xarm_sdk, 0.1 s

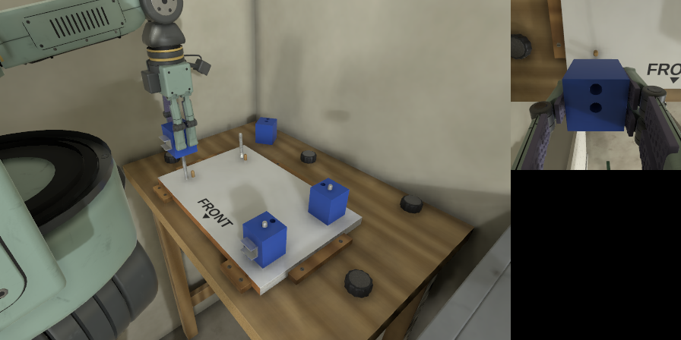R 556 282 132, 0 0 -100, -23 -97 0, 49. Base. Camera 214 -207 410, 65 54 -54, 63 -78 -2
arm.set_servo_cartesian([556.4, 282.2, 132.2, 180.0, 0.2, -13.0])
arm.set_gripper_position(350)
base.move(0.0, 0.0, 0.0)

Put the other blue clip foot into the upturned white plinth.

arm.set_servo_cartesian([556.5, 281.9, 131.2, 179.9, 0.2, -13.0])
arm.set_gripper_position(281)
